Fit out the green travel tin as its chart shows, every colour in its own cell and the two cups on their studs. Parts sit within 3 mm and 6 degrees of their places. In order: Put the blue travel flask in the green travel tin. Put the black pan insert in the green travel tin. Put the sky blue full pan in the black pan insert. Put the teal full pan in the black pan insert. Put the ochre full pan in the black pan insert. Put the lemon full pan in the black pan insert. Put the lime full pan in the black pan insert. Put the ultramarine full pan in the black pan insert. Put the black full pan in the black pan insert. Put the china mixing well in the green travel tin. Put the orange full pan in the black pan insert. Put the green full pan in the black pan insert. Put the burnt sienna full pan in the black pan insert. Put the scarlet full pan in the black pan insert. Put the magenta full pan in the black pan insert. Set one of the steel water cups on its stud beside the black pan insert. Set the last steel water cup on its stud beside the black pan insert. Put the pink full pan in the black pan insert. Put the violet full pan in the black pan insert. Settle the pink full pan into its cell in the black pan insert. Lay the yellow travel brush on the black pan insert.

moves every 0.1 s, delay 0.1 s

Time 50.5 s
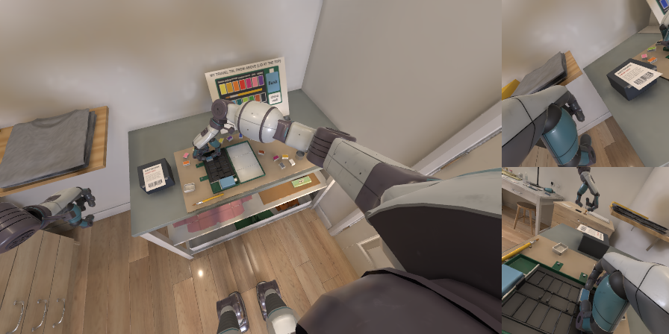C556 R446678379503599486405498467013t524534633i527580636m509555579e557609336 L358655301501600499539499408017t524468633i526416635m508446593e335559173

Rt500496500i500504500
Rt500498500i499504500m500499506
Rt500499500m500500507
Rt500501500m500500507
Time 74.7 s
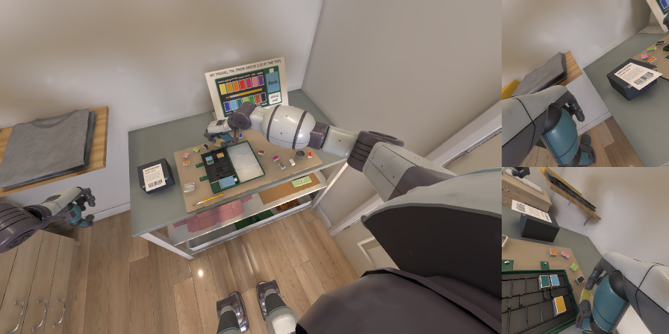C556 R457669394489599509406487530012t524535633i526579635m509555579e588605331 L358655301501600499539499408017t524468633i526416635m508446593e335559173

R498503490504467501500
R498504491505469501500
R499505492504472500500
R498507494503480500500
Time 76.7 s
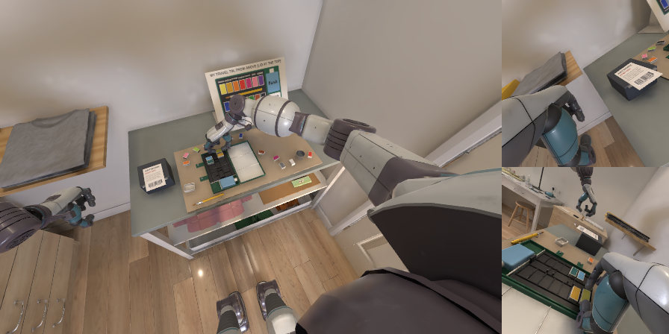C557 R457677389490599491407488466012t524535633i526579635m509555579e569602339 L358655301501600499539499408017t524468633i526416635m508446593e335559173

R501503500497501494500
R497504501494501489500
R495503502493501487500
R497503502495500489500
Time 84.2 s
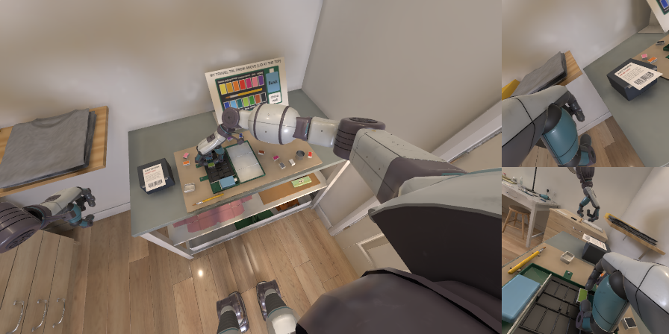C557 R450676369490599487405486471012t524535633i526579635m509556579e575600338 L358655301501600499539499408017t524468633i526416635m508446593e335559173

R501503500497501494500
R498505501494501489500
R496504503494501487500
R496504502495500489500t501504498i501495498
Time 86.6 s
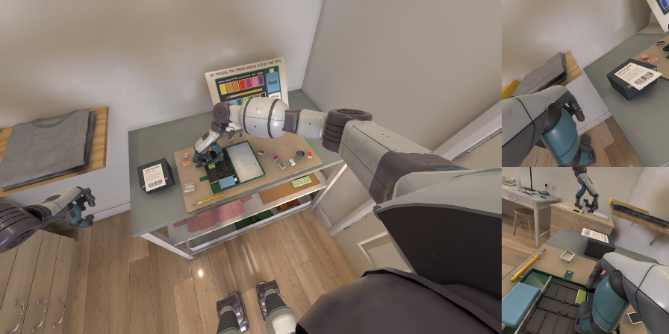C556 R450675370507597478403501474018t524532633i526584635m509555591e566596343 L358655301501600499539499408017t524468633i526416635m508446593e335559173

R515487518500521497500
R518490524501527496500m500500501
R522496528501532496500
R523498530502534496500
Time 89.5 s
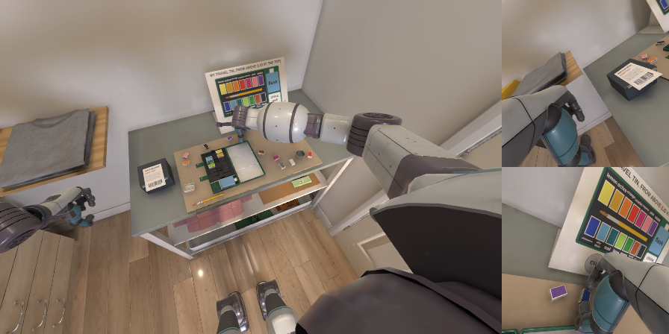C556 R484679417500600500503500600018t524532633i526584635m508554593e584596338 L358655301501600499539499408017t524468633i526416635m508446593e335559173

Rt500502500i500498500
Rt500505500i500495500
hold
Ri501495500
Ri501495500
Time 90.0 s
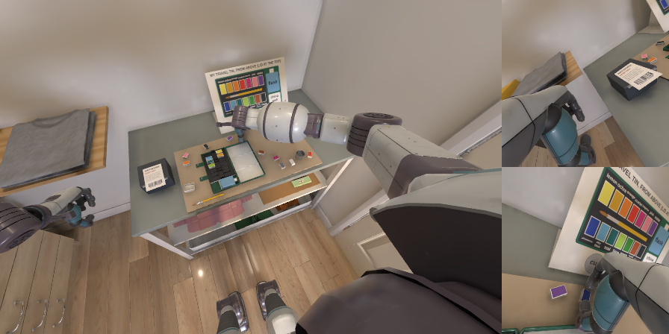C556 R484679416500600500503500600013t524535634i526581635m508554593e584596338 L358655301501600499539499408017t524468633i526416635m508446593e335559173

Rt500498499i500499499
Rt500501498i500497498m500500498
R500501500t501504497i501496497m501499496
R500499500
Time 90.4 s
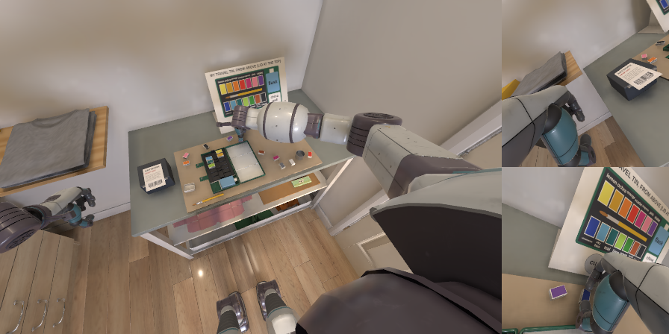C556 R484679417500600500503500600013t524534633i526579635m508554593e584596338 L358655301501600499539499408017t524468633i526416635m508446593e335559173

R500495500t501505498i501494498m500500496
R499489500500499500500m500500496
R495480497501494500500m500500496
R491475492502487499500m500500496e510485504
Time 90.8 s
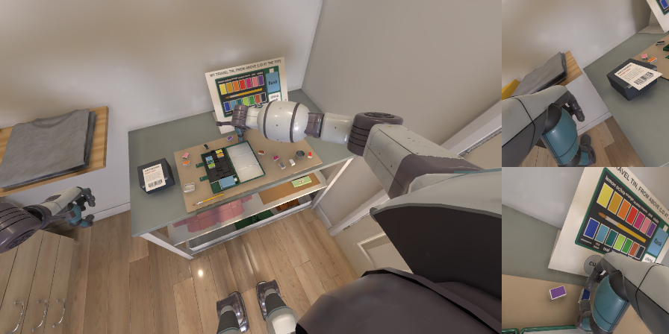C556 R484677416500600500503500600012t525535633i526580635m509554587e584595339 L358655301501600499539499408017t524468633i526416635m508446593e335559173

R484478486502478499500e512483504
R478484482502470498500m500500496e511484504
R475492479502466498500e509486504
R474495479503464498500m500500497e506486505
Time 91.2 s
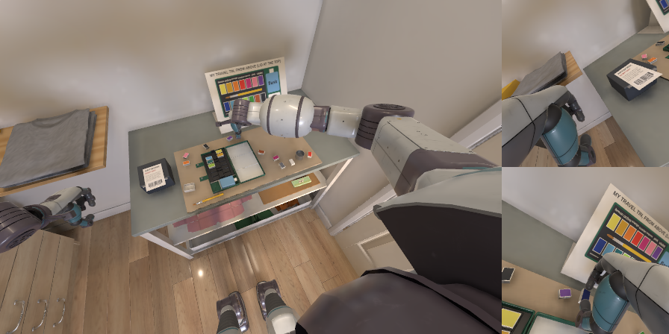C556 R478668412502600504474497596012t525535633i526579635m509554583e588589340 L358655301501600499539499408017t524468633i526416635m508446593e335559174

R473497478502463498500m500501498e502484507
R473499478502463497500e496482509
R473500478502463496500e491479512
R473500478501463496500m500501499e485476515
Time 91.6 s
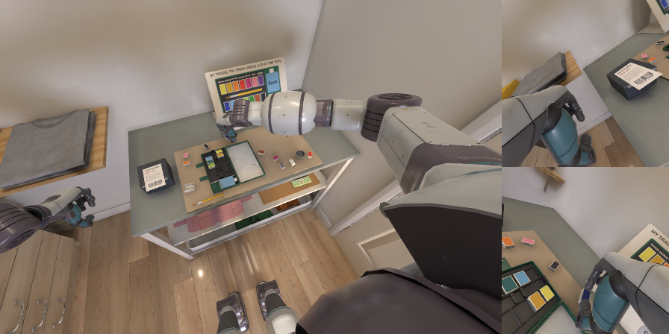C556 R467667402503599510429495570012t525535633i526579635m509555580e589583343 L358655301501600499539499408017t524468633i526416635m508446593e335559173

R473501477501463495500e479474517
R473500479501463495500
R473501479500464494500
R474504479500465494500
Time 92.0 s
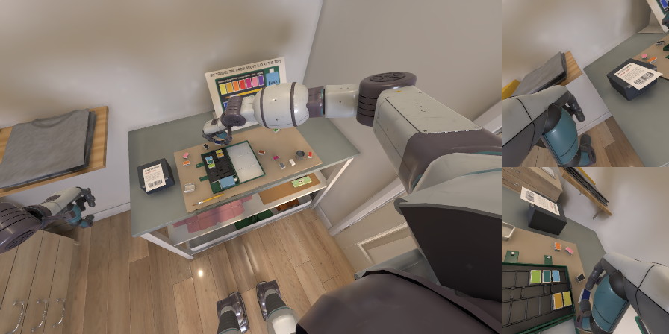C556 R456666393504599516403500524013t525535633i526579635m509556579e581573349 L358655301501600499539499408017t524468633i526416635m508446593e335559173

R475506479500467494500
R478509482500471494500
R484511488500479496500
R491513493499488497500
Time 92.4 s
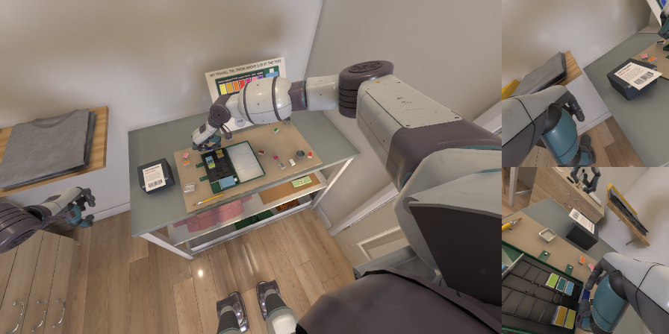C556 R446669385505598520403510478013t525535633i526579635m509556579e567570353 L358655301501600499539499408017t524468633i526416635m508446593e335559173

R497510497499495498500
R498504498e495500500
R500501500e499497500
hold
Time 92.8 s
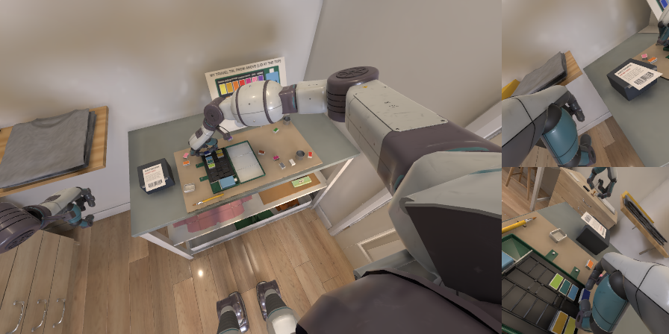C557 R444673383506598520406512468013t525535633i526579635m509556579e562573353 L358655301501600499539499408017t524468633i526416635m508446593e335559173

hold
hold
R500504501498500499500
R501509500495500497500
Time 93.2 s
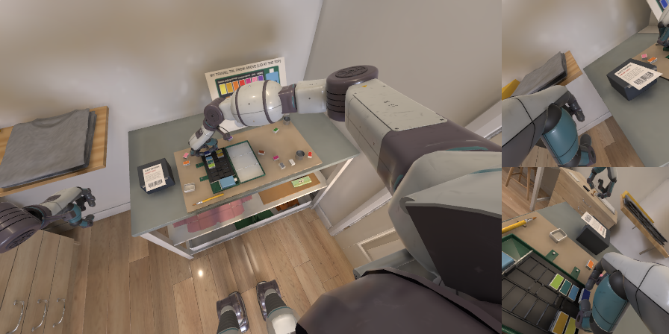C556 R444673384506598520406512468013t525535633i526579635m509556579e562573353 L358655301501600499539499408017t524468633i526416635m508446593e335559173

R501510500
R500506500
R500503498
R499502497499500500500
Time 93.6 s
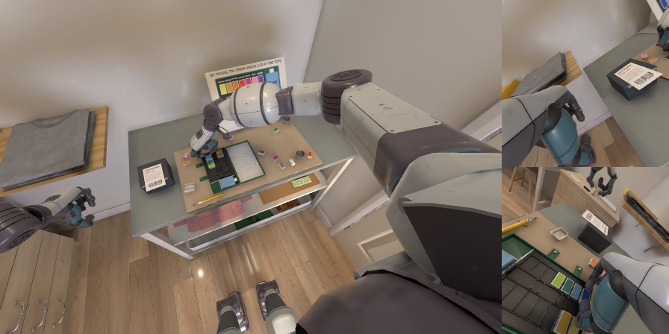C557 R444676384509598515407513467013t525535633i526579635m509556579e560575352 L358655301501600499539499408017t524468633i526416635m508446593e335559173

R499502499493500502500
R500503502488499504500
R501504504487499505500t499504499
R501504504489500504500
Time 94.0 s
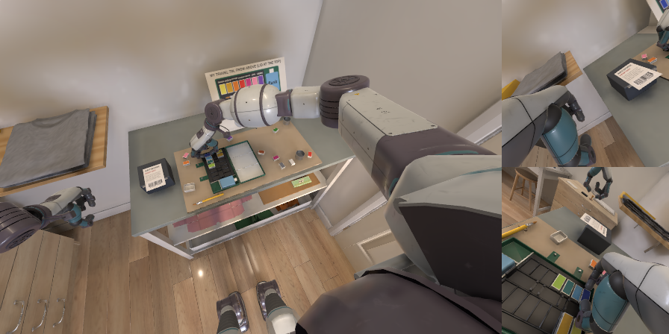C556 R444677383506600507406508466013t525535633i526579635m509556579e559579351 L358655301501600499539499408017t524468633i526416635m508446593e335559174

R501502502493500502500
hold
hold
hold
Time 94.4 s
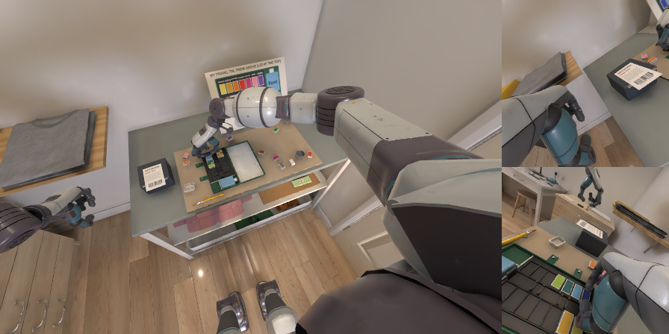C556 R444678383502600496406501465013t524535633i526579635m509556579e557584350 L358655301501600499539499408017t524468633i526416635m508446593e335559173

Ri501495498
Rt500501500i500498500
Rt500499500i500501500
hold
Rt500498500i500502500
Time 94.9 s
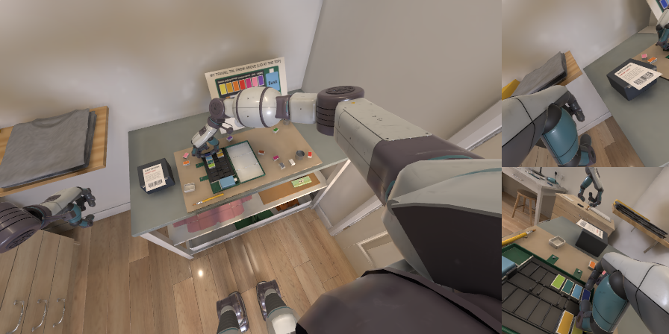C556 R444678383502600496406501465013t524535634i526579635m509556579e557584350 L358655301501600499539499408017t524468633i526416635m508446593e335559173

Rt500498500
Rt500497500i500502500
hold
R500499500
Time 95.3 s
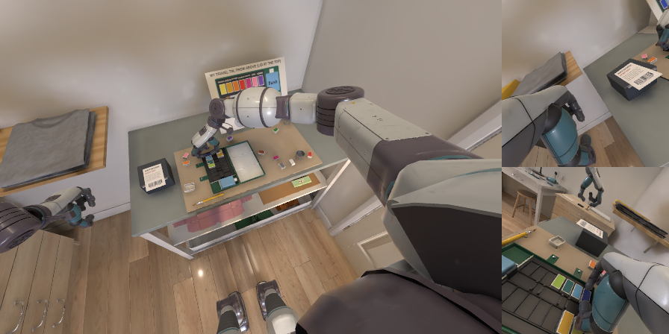C556 R444678383502600496406501465015t525533633i526581635m509556579e558584350 L358655301501600499539499408017t524468633i526416635m508446593e335559173

R499495500t499498500e501494502
R499490501500502500500
R500488502500508500500t500501500i500501500m500499503
R500490502499516500500t500502500m500499507
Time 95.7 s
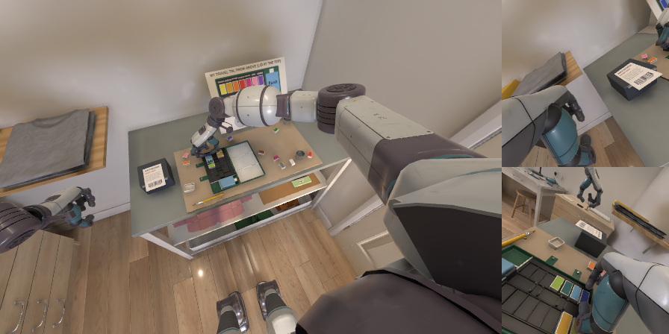C557 R444676383502600496406501466019t524530633i526582635m509556579e558582350 L358655301501600499539499408017t524468633i526416635m508446593e335559173

R500493503500523499500m500500507
R500494505500528499500t500501500i499501500m500500508e515477506
R499496505501528500500t500501500m500500507
R500498505501526500500m500499506
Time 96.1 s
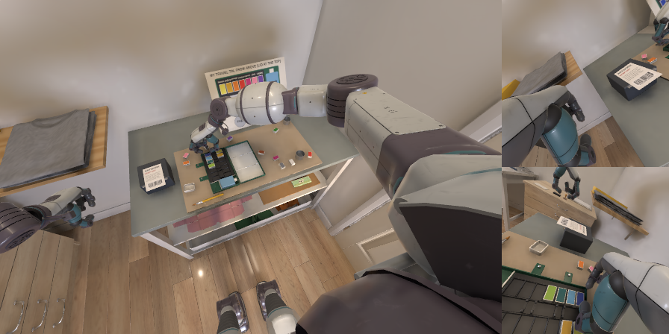C556 R443672385502600495400502496017t524532633i526583635m509555587e564576352 L358655301501600499539499408017t524468633i526416635m508446593e335559173

R499499503500525499500e505486503
R499498504501525499500
R499498504501524500500
R499499505501524500500
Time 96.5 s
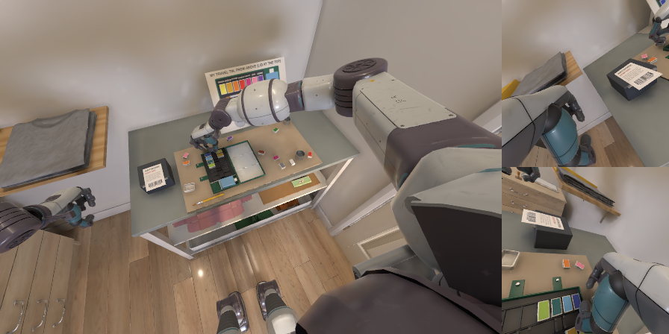C556 R443672387501600495405503532016t524533633i525584635m509554592e566569354 L358655301501600499539499408017t524468633i526416635m508446593e335559173

R499500505501528499500
R498499506501532499500
R498499506502536499500
R499500506502537499500
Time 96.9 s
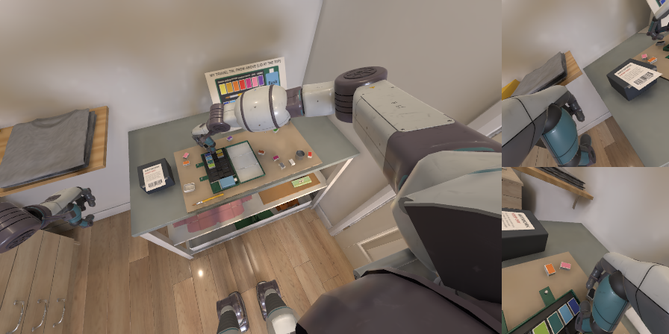C556 R442671389499600494425503566016t524533633i525584635m509554592e567575352 L358655301501600499539499408017t524468633i526416635m508446593e335559173

R498500506503537498500e481521495
R498500506502537498500e473516497
R497501506502537498500e468515497
R498502506502538497500e464516496
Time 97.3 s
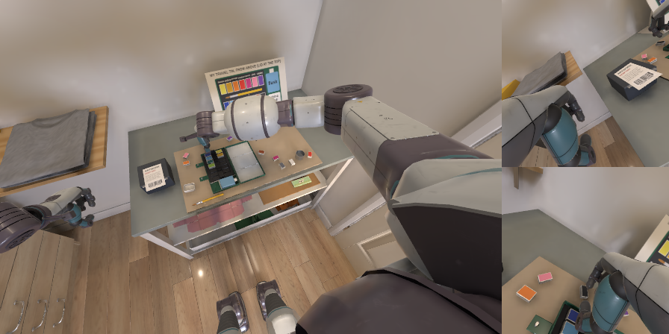C556 R442671391498600496463503593016t524533633i525584635m509554592e561583349 L358655301501600499539499408017t524468633i526416635m508446593e335559173

R498502505502538497500e460516495
R498501505502537497500e458515493
R498503505502537497500e455514491
R498505505501537496500e453514490
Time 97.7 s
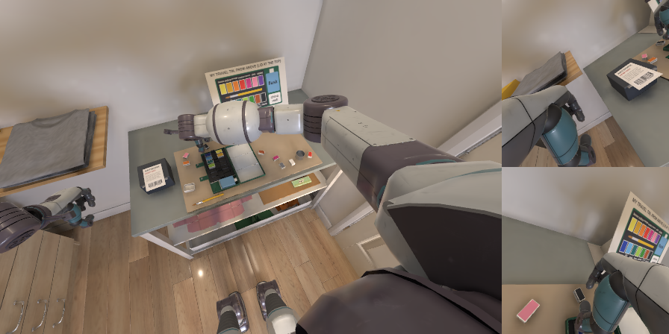C556 R441671394497600499523501597016t524533633i525584635m509554592e547590347 L358655301501600499539499408017t524468633i526416635m508446593e335559173

R498506504501535497500e454513489
R498507503501531497500e458511488
R499508503501523497500e466507489
R500510501500514498500
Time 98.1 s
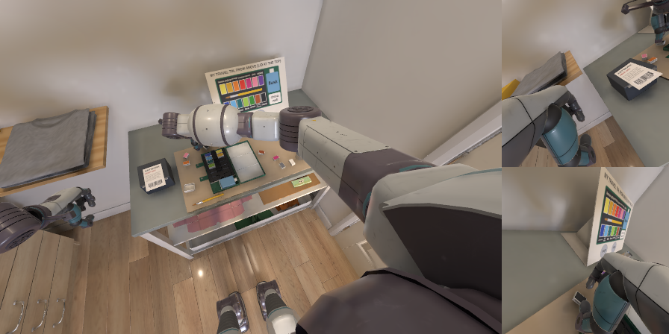C557 R441673396499600501567499575016t524533633i525584635m509554592e530595343 L358655301501600499539499408017t524468633i526416635m508446593e335559173

R501509499500507498500
R500504499
hold
hold
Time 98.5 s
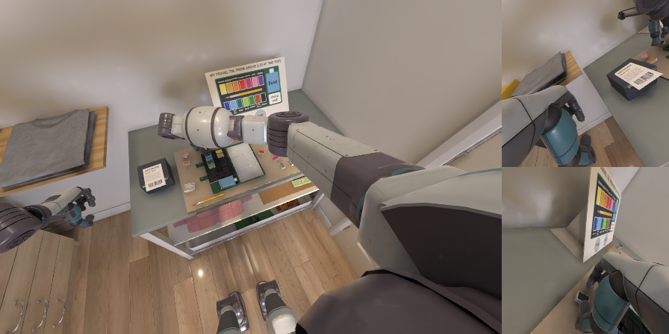C556 R441676397502600501576498565016t524533633i525584635m509554592e523597340 L358655301501600499539499408017t524468633i526416635m508446593e335559173

hold
R500504500t500503500i500497500
R500507500t500501500i500499500
R501508500t500503499i500497499m500500499
R501506501t500499500i500499500m500500501
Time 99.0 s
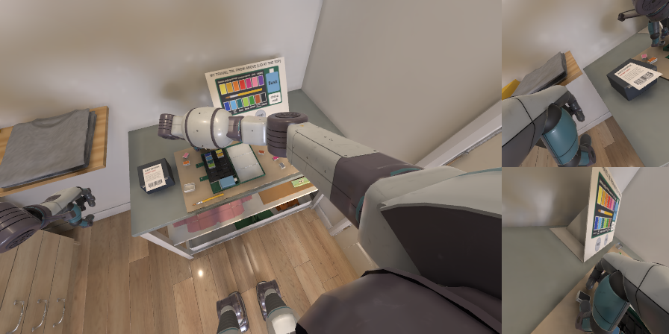C556 R440678397502600501576498565014t524534633i526582635m509554592e523597340 L358655301501600499539499408017t524468633i526416635m508446593e335559173

R500504501t500503500i500497500
Rt500501500i500499500m500501500
Rt500500501i500499500m500501500
Rt500499500
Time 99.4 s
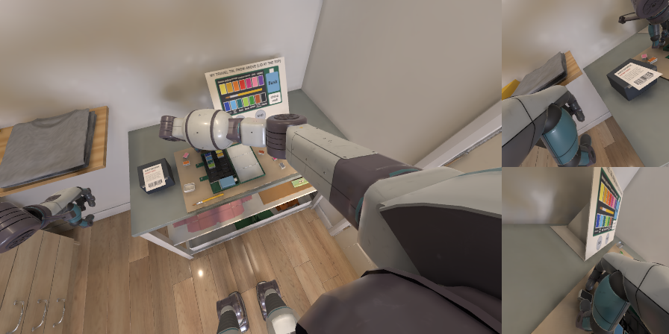C556 R441680397502600501576498565011t524536633i526580635m509555592e522598339 L358655301501600499539499408017t524468633i526416635m508446593e335559173

Rt500501499i500498499m500500499
Rt500502500i500497500m500500501
Rt500505500i501495500
Rm500500501
Ri501495500
Rt500502500i500495500
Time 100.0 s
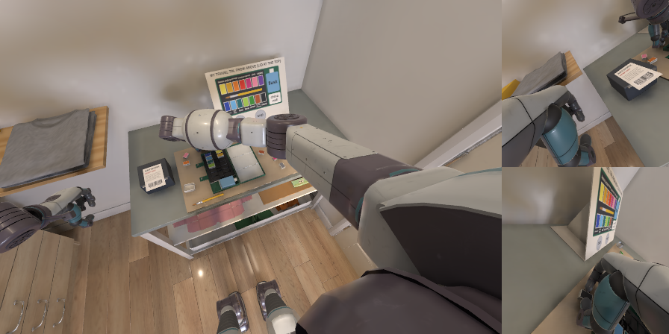C556 R441680397502600501576498565006t524539633i527576635m509555593e522598339 L358655301501600499539499408017t524468633i526416635m508446593e335559173

Rt500498500i499500500
Rt500501499i500499499m500500498
R500499500t500502498i500498498m500499496
R500494500t500504499i500496499
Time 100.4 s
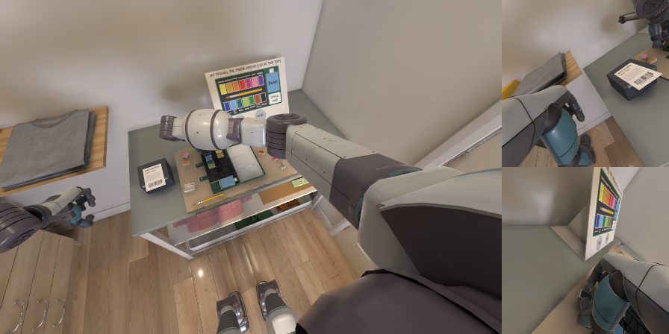C556 R441680397502600501576498565005t524539633i527574635m509555593e522598339 L358655301501600499539499408017t524468633i526416635m508446593e335559173

R501488498500499501500m500500496
R503480492499494501500i501496499m500500496
R507475484498487501500t501505498i501495498m500500496e531490512
R513477472497478502500t501506498i501494498m500500496e548489514
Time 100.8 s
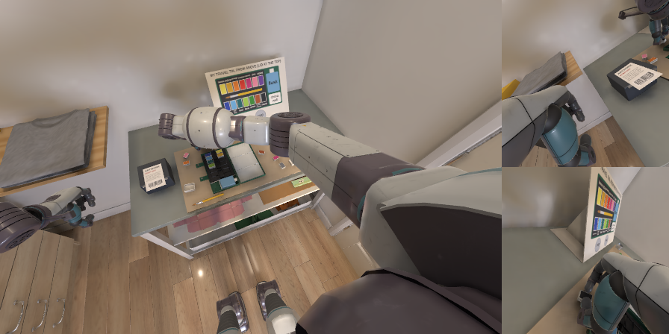C557 R441675396501600501574498568004t524540633i527573636m509554588e526597341 L358655301501600499539499408017t524468633i526416635m508446593e335559173

R518485460495469503500t501507497i501494497m500500496e561491511
R521494452494464503500e566494507
R520497450493462504500m500500496e566492503
R520501450493462506500e565492499
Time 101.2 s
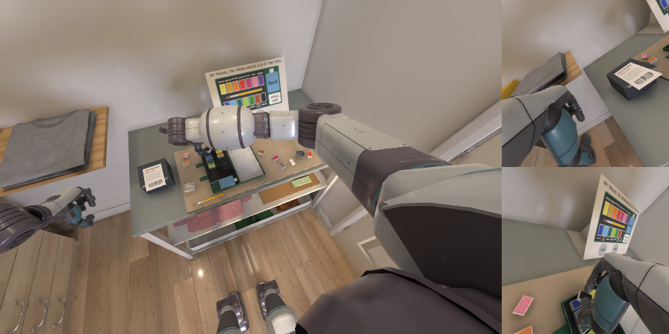C556 R447668381499600497541504591004t524540634i527573636m509554583e549593346 L358655301501600499539499408017t524468633i526416635m508446593e335559173

R520502451494463507500e564491496
R519506453494465507500m500501498e558492493
R517510459495469507500e549494491
R512513472496479506500
